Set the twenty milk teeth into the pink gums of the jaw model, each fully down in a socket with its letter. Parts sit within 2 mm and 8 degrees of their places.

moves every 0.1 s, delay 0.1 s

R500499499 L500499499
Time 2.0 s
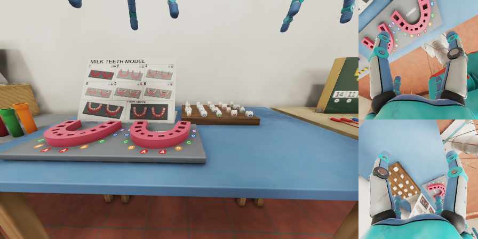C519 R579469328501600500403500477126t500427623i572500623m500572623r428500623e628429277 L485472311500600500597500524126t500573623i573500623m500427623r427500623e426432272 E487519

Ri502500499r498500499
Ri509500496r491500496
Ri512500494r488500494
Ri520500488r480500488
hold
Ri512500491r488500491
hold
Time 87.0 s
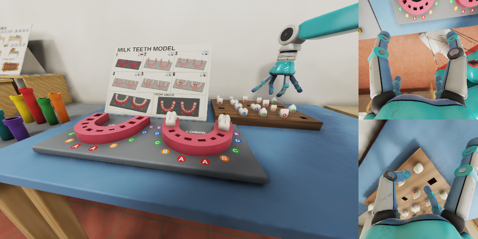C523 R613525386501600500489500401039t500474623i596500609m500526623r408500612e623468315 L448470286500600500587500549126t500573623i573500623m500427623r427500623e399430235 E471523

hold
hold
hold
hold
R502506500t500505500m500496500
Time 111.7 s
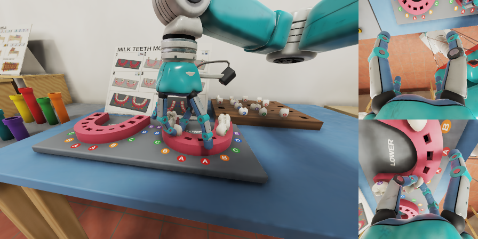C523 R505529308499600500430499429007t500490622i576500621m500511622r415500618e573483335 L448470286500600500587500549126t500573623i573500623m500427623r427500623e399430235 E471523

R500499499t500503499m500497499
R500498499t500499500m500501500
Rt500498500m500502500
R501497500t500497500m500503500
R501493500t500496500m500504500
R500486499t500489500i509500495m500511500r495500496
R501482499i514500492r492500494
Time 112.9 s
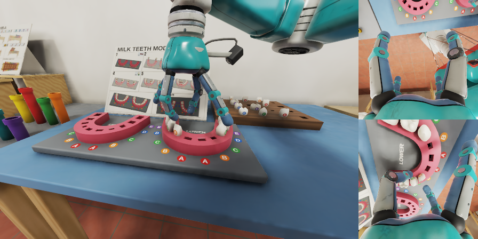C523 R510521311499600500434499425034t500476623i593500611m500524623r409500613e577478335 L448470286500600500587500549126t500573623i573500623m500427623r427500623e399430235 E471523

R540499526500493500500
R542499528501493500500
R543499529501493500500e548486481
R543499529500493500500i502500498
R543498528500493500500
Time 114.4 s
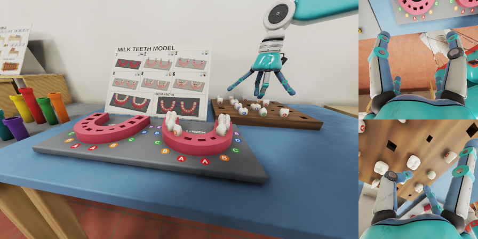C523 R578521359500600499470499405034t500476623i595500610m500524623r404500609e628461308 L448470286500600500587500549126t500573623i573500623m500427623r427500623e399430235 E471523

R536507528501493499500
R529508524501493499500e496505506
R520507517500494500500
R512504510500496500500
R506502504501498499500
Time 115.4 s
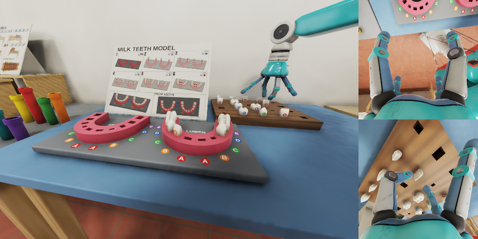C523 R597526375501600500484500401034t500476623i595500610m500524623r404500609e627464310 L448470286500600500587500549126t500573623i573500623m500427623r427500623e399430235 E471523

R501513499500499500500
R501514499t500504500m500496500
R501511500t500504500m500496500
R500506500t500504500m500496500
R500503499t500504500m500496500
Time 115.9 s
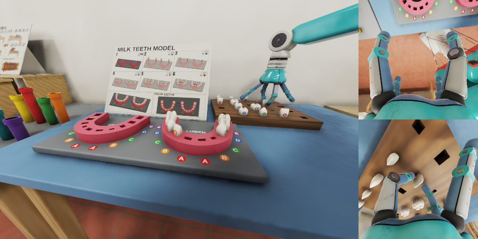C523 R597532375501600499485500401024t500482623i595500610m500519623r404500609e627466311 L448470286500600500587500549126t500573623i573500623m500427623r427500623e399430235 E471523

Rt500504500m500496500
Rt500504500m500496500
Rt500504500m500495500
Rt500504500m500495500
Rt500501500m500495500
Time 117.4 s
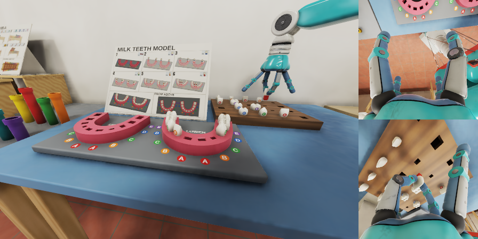C523 R590519368501600500488500401009t500489622i586500617m500511622r413500616e628460308 L448470286500600500587500549126t500573623i573500623m500427623r427500623e399430235 E471523

R463487466500498500500
R460490463499497500500r502500501
R460493462499497500500r503500502
R459496463500497501500
R460498463500497501500
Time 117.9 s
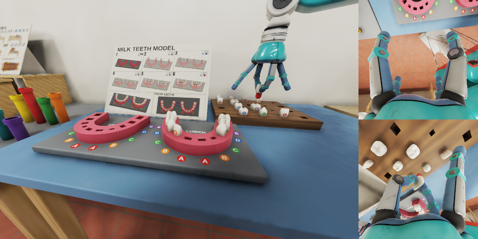C523 R570515351502600500492500400009t500489622i583500619m500511622r418500619e628459307 L448470286500600500587500549126t500573623i573500623m500427623r427500623e399430235 E471523

R460499463499497500500e489507515
R460499463499497500500r499500499
R460498463
R460499463499498501500
R460499463499497500500r502500501
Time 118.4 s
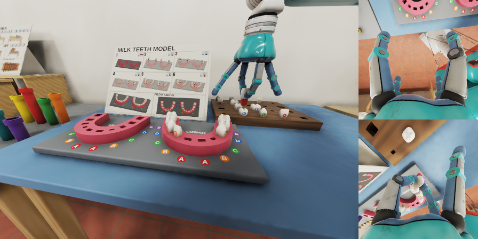C523 R546515328501600500498500400009t500489622i583500619m500511622r418500619e617466319 L448471286500600500587500549126t500573623i573500623m500427623r427500623e399431235 E471523

R460499463500497500500
R460498463500497500500
R461499463499497500500
R465500467499497501500
R471500472500498500500
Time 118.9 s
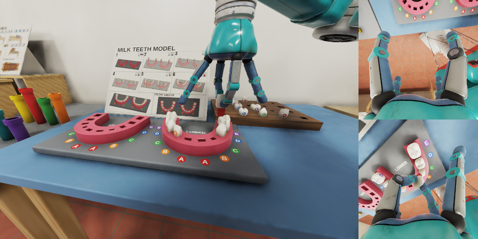C523 R524515308501600500504500400009t500489622i583500619m500511622r420500620e591473332 L448471286500600500587500549126t500573623i573500623m500427623r427500623e399430235 E471523

R480500480500498500500
R487500488
R494500494
hold
hold
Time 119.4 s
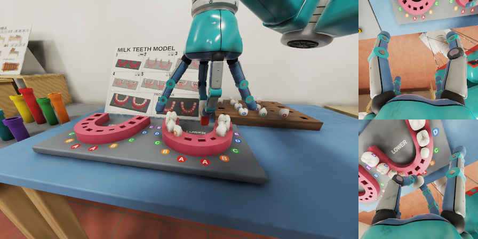C523 R518516302501600500506500400009t500489622i583500619m500511622r421500620e580475335 L448471286500600500587500549126t500573623i573500623m500427623r427500623e399430235 E471523

hold
hold
R500507500500499501500
R499515501501499501500
R500517501
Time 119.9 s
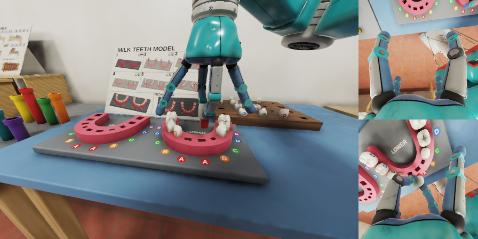C523 R518518303500600500506500400009t500489622i583500619m500511622r421500620e581476335 L448471286500600500587500549126t500573623i573500623m500427623r427500623e399431235 E471523

R500515500
R500512500
R501510499
R500510499
R500509499
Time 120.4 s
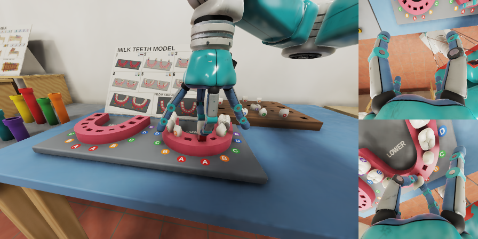C523 R518526303500600500507500400009t500489622i583500619m500511622r421500620e582481334 L448471286500600500587500549126t500573623i573500623m500427623r427500623e399431235 E471523

R500507500
R501505500
hold
hold
Rt500507496i501500499m500491495r501500500
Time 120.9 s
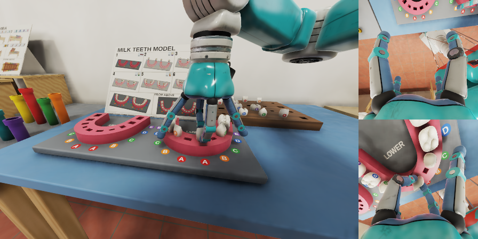C523 R518530303500600501507501400009t500489622i583500619m500512622r421500620e582483334 L448471286500600500587500549126t500573623i573500623m500427623r427500623e399431235 E471523

R500498499t500502499m500497499
Rt500499500i501500500m500501500r499500500
Rt500498500m500502500r499500500
R501496500t500497500m500503500
R501493500t500496500m500504500
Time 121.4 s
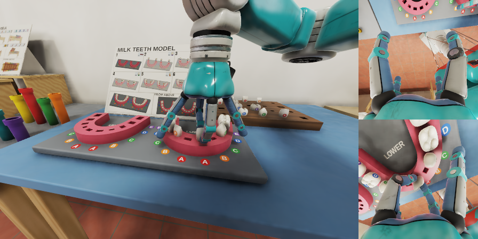C523 R518529303500600500507500400013t500487623i582500619m500514623r420500620e582483334 L448471286500600500587500549126t500573623i573500623m500427623r427500623e399431235 E471523

R500487499t500490500i507500495m500509500r493500495
R501482499i509500494m500509500r491500495
R505482501500501500500i508500494r490500494
R510485505500502500500i508500494r490500493
R518491509500503500500i506500495m500502501r493500494
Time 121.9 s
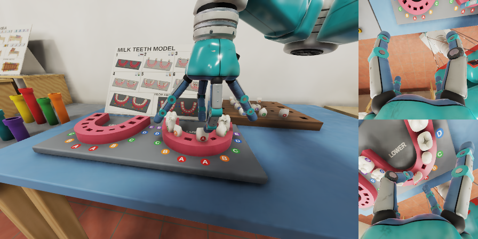C523 R519522304500600501506501400032t500477623i591500613m500523623r411500615e583479334 L448471286500600500587500549126t500573623i573500623m500427623r427500623e399431235 E471523

R525496513500503500500t500499501r496500497
R534498517500503500500r497500497
R540499521500503500500
R543499523500503500500i501500499r497500497e554480473 Le500500500
R543499523500503500500r498500498
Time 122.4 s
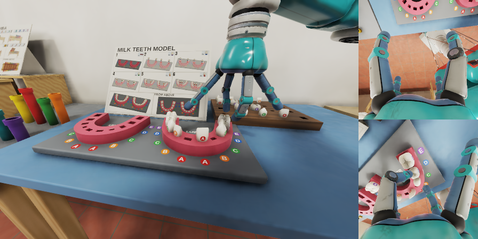C523 R536521313500600500500500400035t500476623i595500609m500524623r408500612e604474328 L448471286500600500587500549126t500573623i573500623m500427623r427500623e399431235 E471523

R543499523500503500500r498500498
R543499523500503500500
R543498523500503499500
R543498523500503499500r496500497
R543499523500503500500
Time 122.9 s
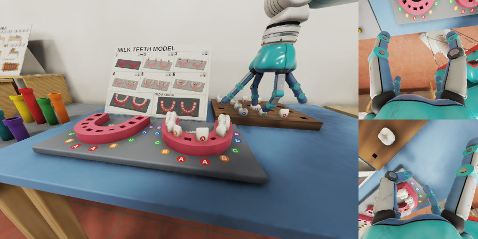C523 R560521326501600500494500400035t500476624i596500609m500524623r410500614e627460309 L448470286500600500587500549126t500573623i573500623m500427623r427500623e399430235 E471523

R543500523501503500500
R543502523501503499500r497500497
R542505523500503499500r497500497
R538507521500503500500r497500497
R532508517500503500500r498500498
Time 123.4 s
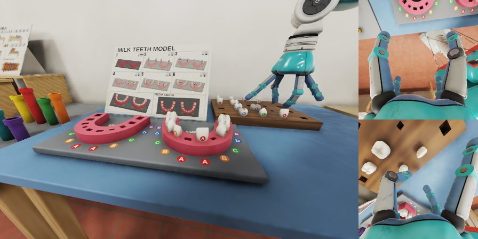C523 R583523340501600499488499401035t500476624i596500609m500524623r407500612e634447294 L448471286500600500587500549126t500573623i573500623m500427623r427500623e399430235 E471523

R522507511501503500500
R513505506501502500500
R507502503r498500498
Rr498500498
Rr498500498
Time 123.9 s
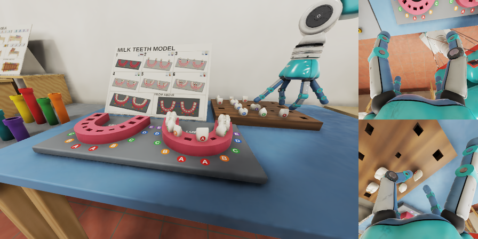C523 R592526344501600500485500401035t500476624i596500609m500524623r409500613e634445292 L448470286500600500587500549126t500573623i573500623m500427623r427500623e399430235 E471523

hold
hold
R499507499t500506500m500494500r494500495
R498514499
R499514499t500506500m500494500
R500511499t500506500m500494500
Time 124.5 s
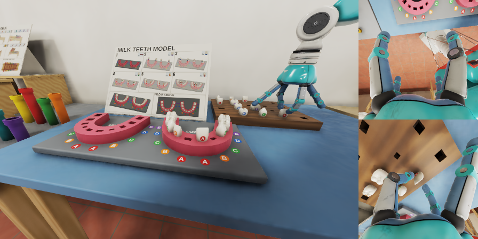C523 R592530344501600500485500401026t500481624i596500609m500520624r406500610e634447293 L448470286500600500587500549126t500573623i573500623m500427623r427500623e399430235 E471523

R501507499t500506500m500494500
R501503499t500506500m500494500
R500501499t500506499m500494499
Rt500506499m500494499
Rt500502499m500497499
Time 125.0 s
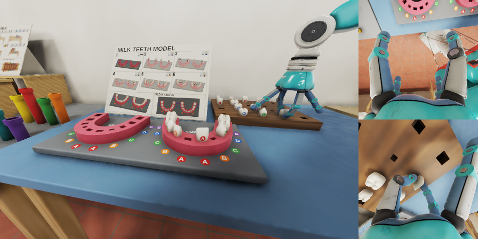C523 R592533344501600500485500401012t500488624i596500609m500513624r404500609e634449295 L448470286500600500587500549126t500573623i573500623m500427623r427500623e399430235 E471523

Rt500505497i499500501m500493496r501500500
Rt500509495i496500504m500488493r503500503
R500498499t500512493i495500504m500485491r505500504
R500495499i494500505r505500504
R500490499i493500505m500486492r505500504
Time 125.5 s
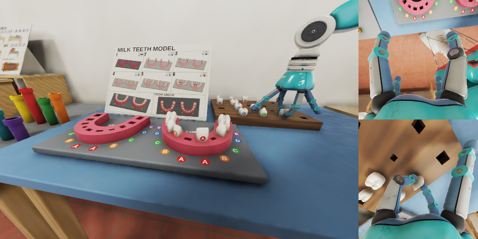C523 R592533344501600500485500401009t500489623i590500614m500511623r408500612e634448294 L448471286500600500587500549126t500573623i573500623m500427623r427500623e399430235 E471523

R500485499i496500503r505500504
R500482499i497500502r506500504
R496479497499501500500
R490478494499502500500r506500504
R482479491500503500500r506500503
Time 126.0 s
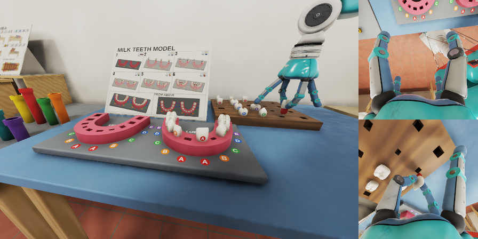C523 R590524343501600499484499401009t500489623i583500619m500512623r415500617e634446293 L448470286500600500587500549126t500573623i573500623m500427623r427500623e399430235 E471523

R474481487500503500500
R464485482500503500500
R457488478500503500500r505500502
R454490477500503500500
R453493476500503500500e488526532
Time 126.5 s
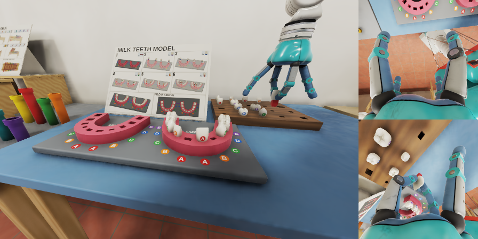C523 R572516334501600500478500402009t500489623i583500619m500512623r422500620e633449297 L448470286500600500587500549126t500573623i573500623m500427623r427500623e399430235 E471523

R454496476500503501500
R454498477499503501500
R454499477499503500500
R453499476500503500500
R453499476500504500500
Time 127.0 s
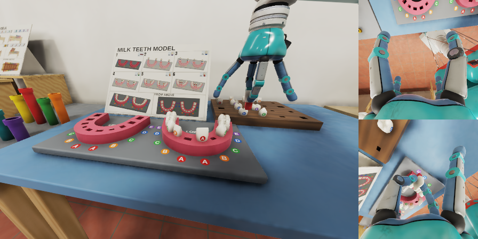C523 R546515321501600500473500404009t500489623i583500619m500512623r424500621e620465317 L448470286500600500587500549126t500573623i573500623m500427623r427500623e399430235 E471523

R454498476
R454498477500503501500
R455499477500504501500
R459500479500504500500
R466500482500503500500
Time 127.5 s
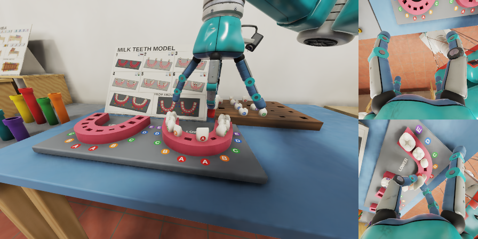C523 R520515309500600500467500406009t500489623i583500619m500512623r424500621e589474333 L448470286500600500587500549126t500573623i573500623m500427623r427500623e399430235 E471523

R477500487500502501500
R486500492
R494499496
R499499498500501500500
hold
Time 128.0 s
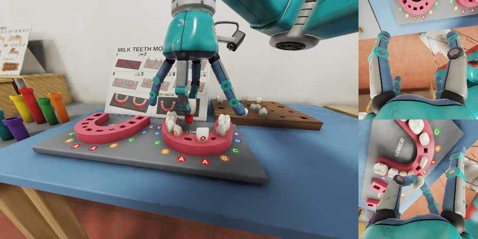C523 R511516304500600501464501407009t500489623i583500619m500512623r424500621e574476335 L448470286500600500587500549126t500573623i573500623m500427623r427500623e399430235 E471523

hold
hold
R500508500499500501500
R500516501499501502500
R501517501
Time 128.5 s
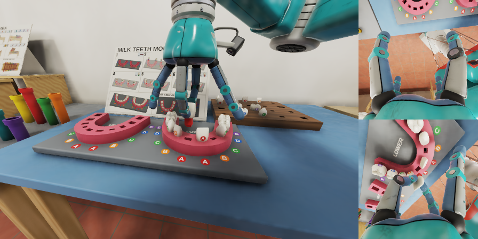C523 R511519304499600500463499407009t500489623i583500619m500512623r424500621e574477335 L448470286500600500587500549126t500573623i573500623m500427623r427500623e399430235 E471523

R500515500
R500513499
R500511499
R500509499
R501509499
